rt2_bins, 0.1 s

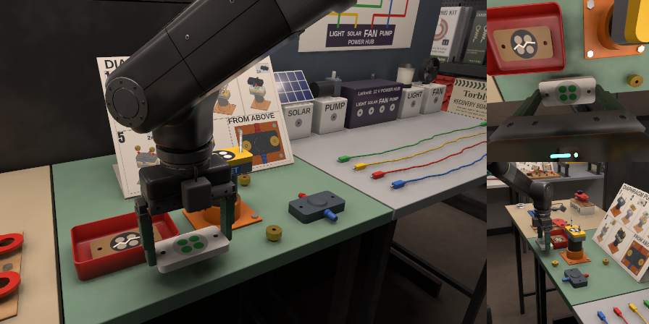R 137 519 47, 0 0 -100, 74 -67 0, 103. Camera -204 329 340, 87 29 -40, 32 -95 1

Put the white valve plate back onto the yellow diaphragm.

0 128 128 128 128 128 128 39
